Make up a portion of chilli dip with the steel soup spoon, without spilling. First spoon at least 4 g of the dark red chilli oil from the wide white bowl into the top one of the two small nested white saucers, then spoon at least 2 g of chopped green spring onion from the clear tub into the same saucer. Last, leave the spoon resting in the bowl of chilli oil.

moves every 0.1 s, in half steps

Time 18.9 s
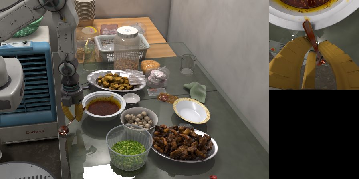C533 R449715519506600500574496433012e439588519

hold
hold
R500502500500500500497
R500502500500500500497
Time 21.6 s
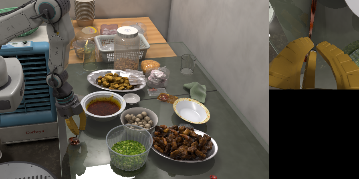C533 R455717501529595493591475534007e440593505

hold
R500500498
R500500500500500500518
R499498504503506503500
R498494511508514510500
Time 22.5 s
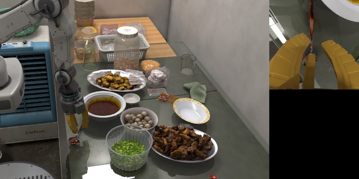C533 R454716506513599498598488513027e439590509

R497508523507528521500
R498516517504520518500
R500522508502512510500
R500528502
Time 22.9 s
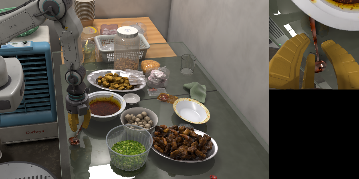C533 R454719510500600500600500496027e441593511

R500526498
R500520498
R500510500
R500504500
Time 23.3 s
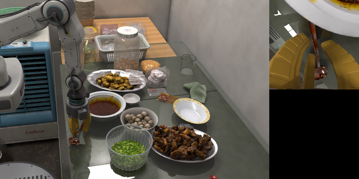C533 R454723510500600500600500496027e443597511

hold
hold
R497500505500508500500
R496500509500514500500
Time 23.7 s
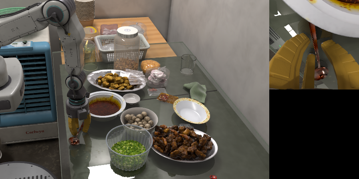C533 R454724510500600500600500493027e444597511

R497502507500510500500
R500504500
R500506500
R500506500
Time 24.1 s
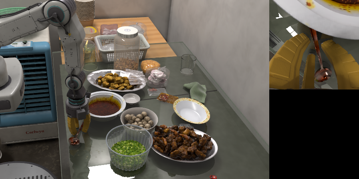C533 R453724511500600500599500489027e444598512

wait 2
R500506500500500500490
R500504500500500500490
R500504500500500500490
hold
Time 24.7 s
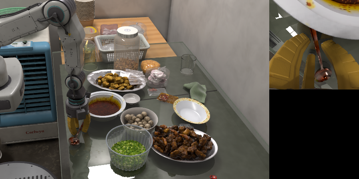C533 R453724511500600500599500489025e444598512

R500506500500500500490
R500504500500500500488
hold
hold
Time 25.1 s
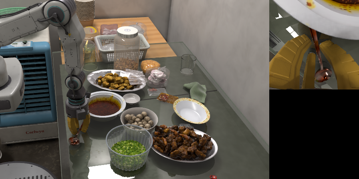C533 R453724511500600500599500489018e444598512

hold
hold
hold
hold
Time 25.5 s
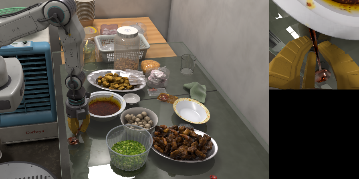C533 R453724511500600500599500489013e444598512

R500502500498500492500
R500500500499500486500
R500498500498500482500
R500498500499500484500
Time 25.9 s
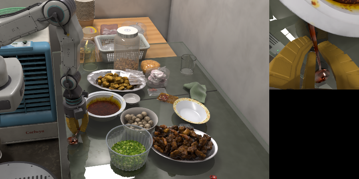C533 R453724511509600499599491489012e444597512

R500498498498500490500
R500498498499500496500
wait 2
R500500500500500500510
hold
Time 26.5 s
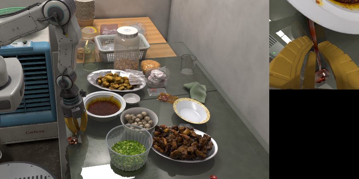C533 R453724511514599498598486489012e444597512

hold
hold
hold
hold
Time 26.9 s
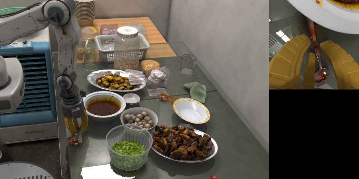C533 R453724511514599498598486489022e444597512

hold
hold
R500500500501500516506
R498498500504502528500
R496496501502502520500
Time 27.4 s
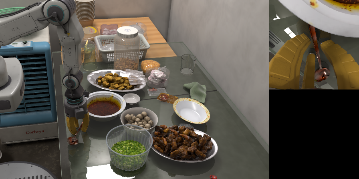C533 R453724511502600500599498488028e444597512

R494498499502500508500
R496500499
R496500501
R496502501
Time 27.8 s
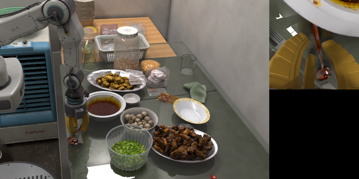C533 R452724511500600500599500488030e444597512

R498504500
R500506500
R502506500
hold
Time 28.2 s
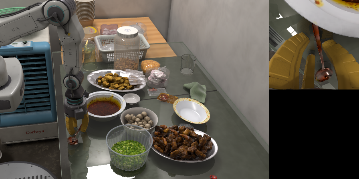C533 R452724511500600500599500488030e444597512

hold
R502506500500500500490
R502506500500500500490
R502506500500500500490
hold
R500506500500500500490
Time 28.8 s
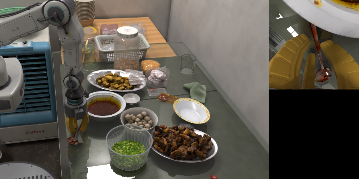C533 R452724511500600500599500488023e444597512

R500504500500500500490
R500504500500500500490
hold
hold
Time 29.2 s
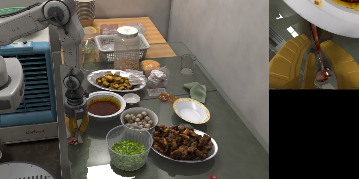C533 R452724511500600500599500488019e444597512

R500504498500500500489
hold
hold
hold
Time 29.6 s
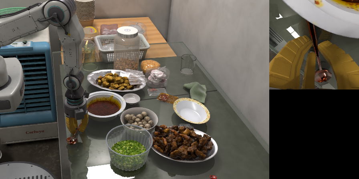C533 R452724511500600500599500488013e444598512

hold
hold
hold
R500498500500500500496
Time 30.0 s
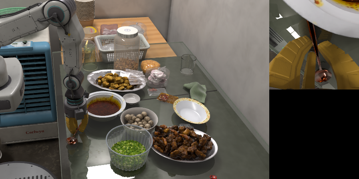C533 R452724511500600500599500488013e444598512

R500494500
R500486498500500500504
R497482497500502500500
R497482495
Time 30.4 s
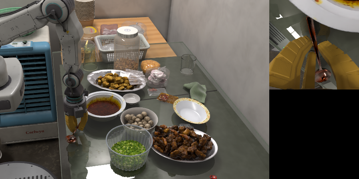C533 R451722511500600500599500487012e443595512

R497482495
R497486497500502500500
R497490497
R500496498
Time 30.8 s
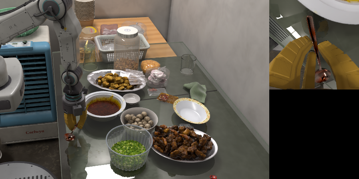C533 R451719510500600500599500486012e441592511

hold
hold
hold
R510504492
R519510486
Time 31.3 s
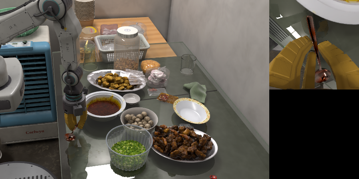C533 R452719509500600500599500486012e441593511

R521516485
R516520488
R509518492
R502516498
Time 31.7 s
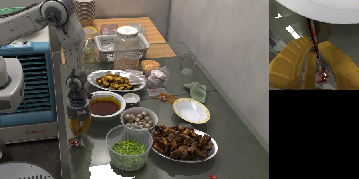C533 R455723507500600500599500486012e443597509

hold
R500502500
R500500500
hold
R500500500500500500527
hold
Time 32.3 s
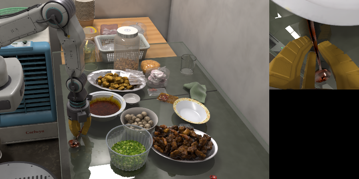C533 R455724507500600500599500486012e444598509

hold
hold
hold
hold
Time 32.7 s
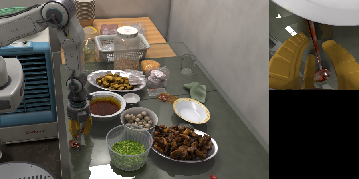C533 R455724507500600500599500486034e444598509

hold
hold
hold
hold
R498498500
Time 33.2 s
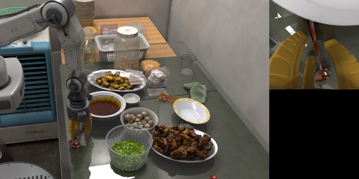C533 R455724507500600500599500486038e444598509

R496496499500498500500
R492498500
R488500501500498500500
R490500500
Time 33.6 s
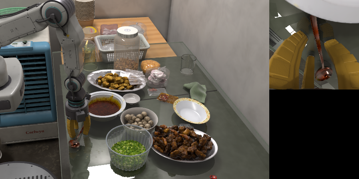C533 R453724507500600500599500488039e443597509

R496502499500498500500
R500504500
R500508500
hold
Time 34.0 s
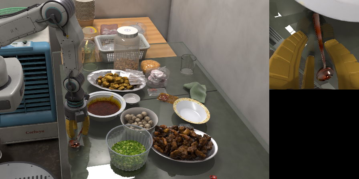C533 R453724507500600500599500489039e443597508

hold
R500506500500500500490
R500506500500500500490
R500506500500500500490
hold
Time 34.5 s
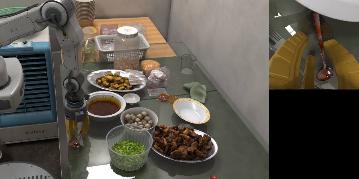C533 R453724507500600500599500489036e443597509

R500506500500500500473
R500506500
hold
hold
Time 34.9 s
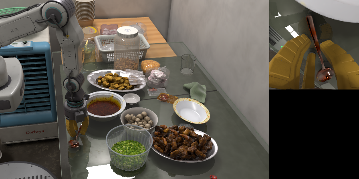C533 R452724507500600500599500489017e443598509

R502500498
R502498498
hold
hold
hold
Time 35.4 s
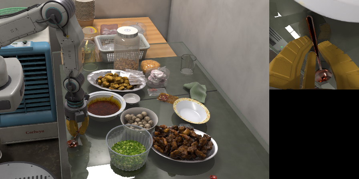C533 R453724507500600500599500489012e443598509

R500502500500500500497
R498504500
hold
R500504500500500502500
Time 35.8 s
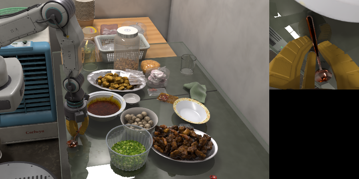C533 R453724507501600500599499488012e443598509

hold
hold
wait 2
R500498500
R500492500
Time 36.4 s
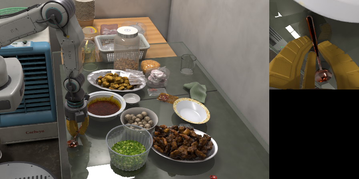C533 R453724507500600500599500488012e443598509

R500486500
R500480500
R500478500
R500478500
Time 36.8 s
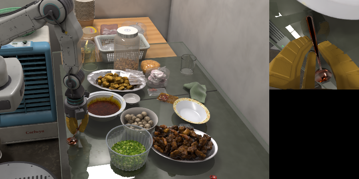C533 R452721507500600500599500488012e442594509

R500482500
R500488498
hold
hold
